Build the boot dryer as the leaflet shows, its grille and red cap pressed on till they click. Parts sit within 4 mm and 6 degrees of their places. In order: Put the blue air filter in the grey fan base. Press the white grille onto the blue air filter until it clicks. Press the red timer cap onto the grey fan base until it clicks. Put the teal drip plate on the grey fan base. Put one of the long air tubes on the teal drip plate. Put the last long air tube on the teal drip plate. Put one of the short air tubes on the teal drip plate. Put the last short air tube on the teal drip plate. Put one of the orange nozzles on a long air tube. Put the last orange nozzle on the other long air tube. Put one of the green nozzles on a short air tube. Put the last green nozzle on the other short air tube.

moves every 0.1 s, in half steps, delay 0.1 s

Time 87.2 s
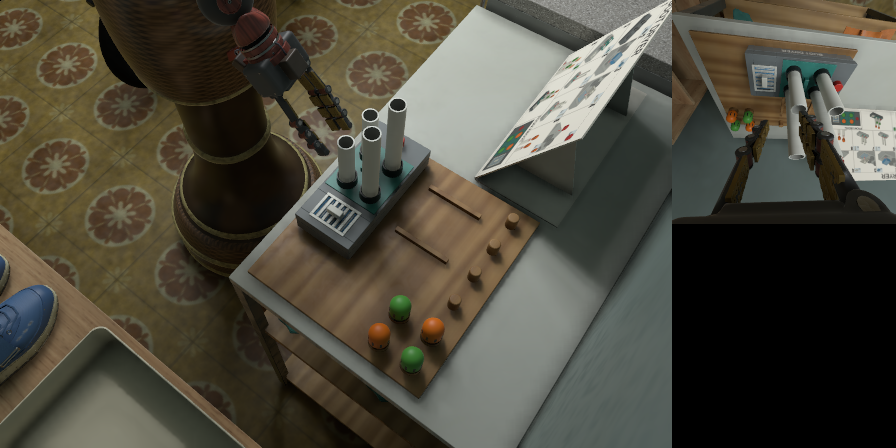C562 R485710396550583474547499588049e428566470

R495526396500494500500
R501532400498494500500
R505536400498496500500
R509540401498496500500
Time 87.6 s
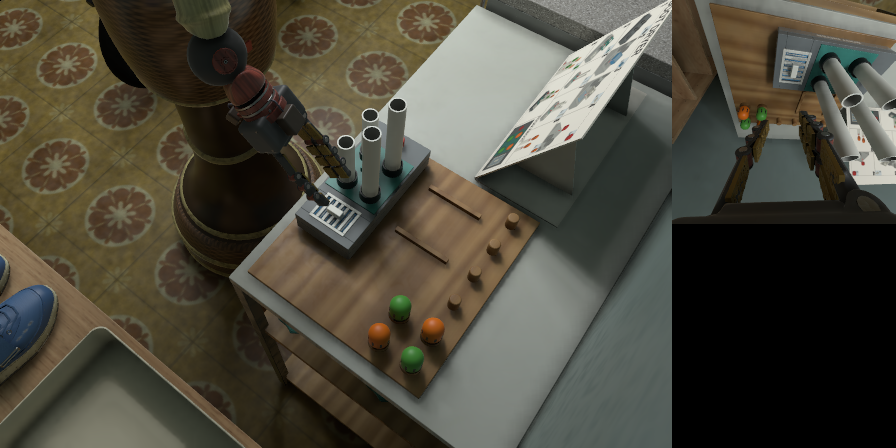C562 R485716377551583477543499590049e430575452

R513544400498496500500
R514546403496496499500
R516546403496496499500
R520546406496496499500
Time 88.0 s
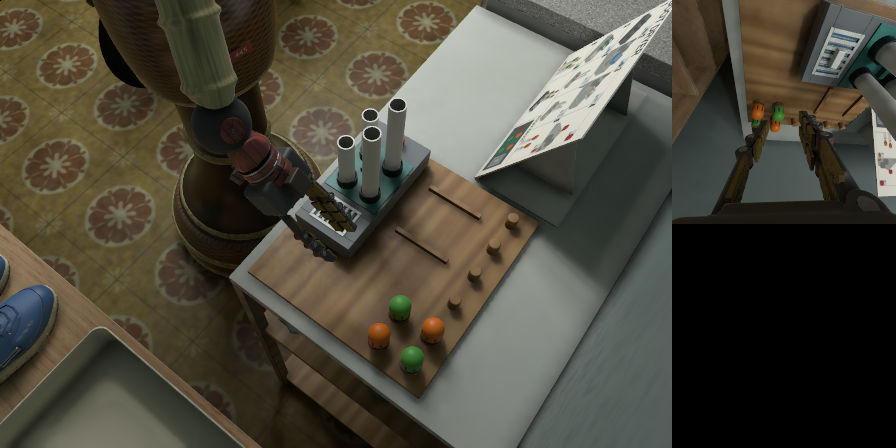C562 R488728354552583479540499592049e433589435

R525548409498496500500
R531552421498496500500
R533552436
R530542460
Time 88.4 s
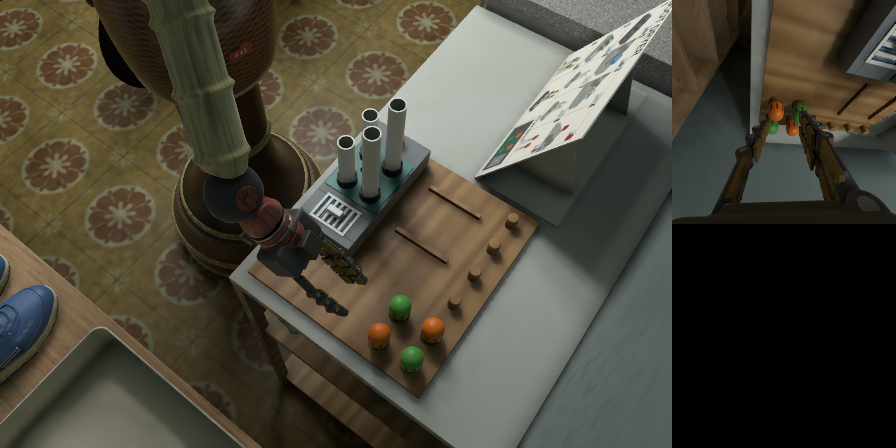C562 R493738339553583481537498593049e437605423

R523526481
R513508495
R506500501
R501496502498500500500
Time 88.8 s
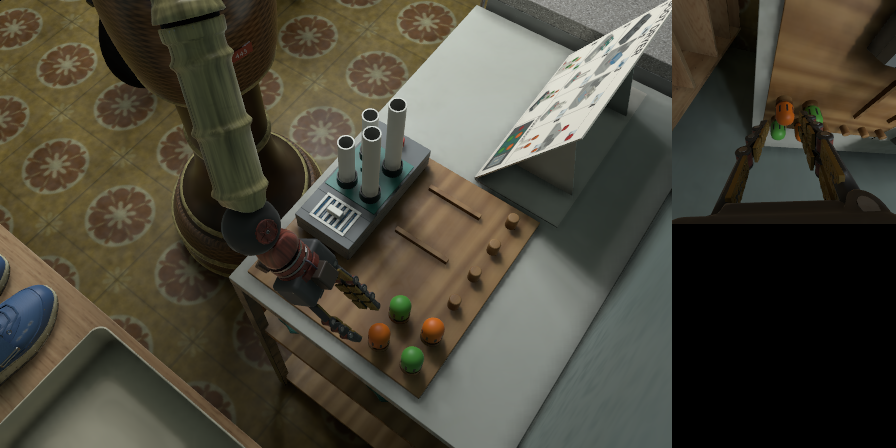C562 R497744334553582480537499593049e438611421

hold
hold
hold
hold
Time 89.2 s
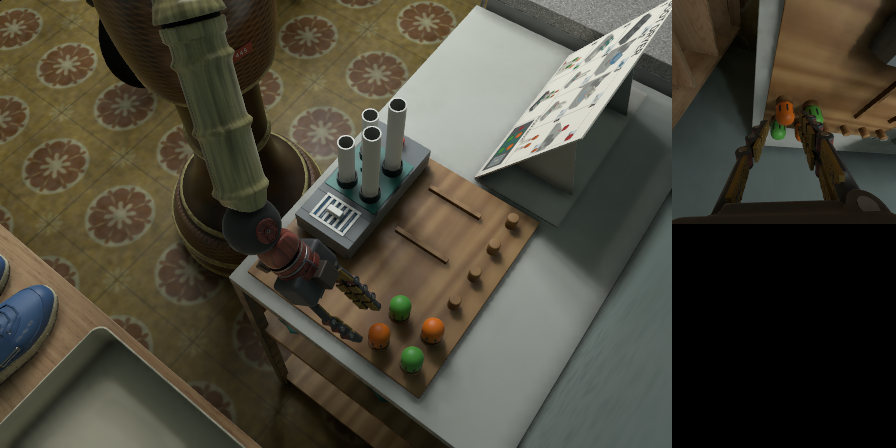C562 R497744334553582479537499593049e438611421

R499496504
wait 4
R501496504
R503494507
hold
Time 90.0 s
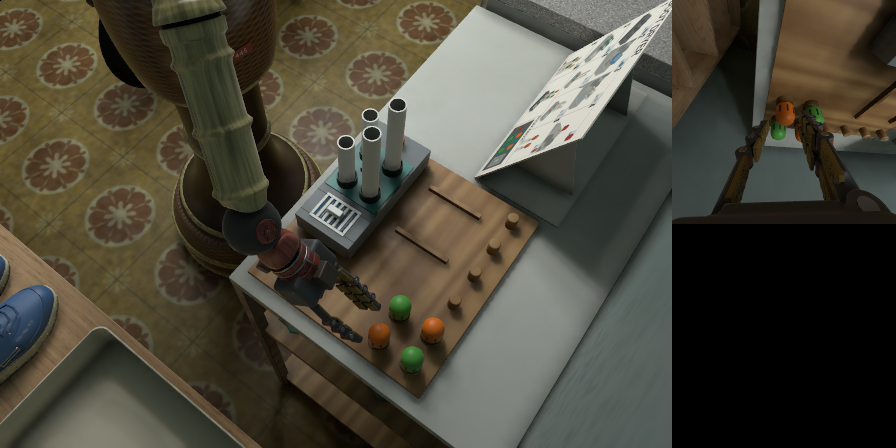C562 R497744334553582479537499593049e439611421

hold
hold
R506514501
R515530499498500501500
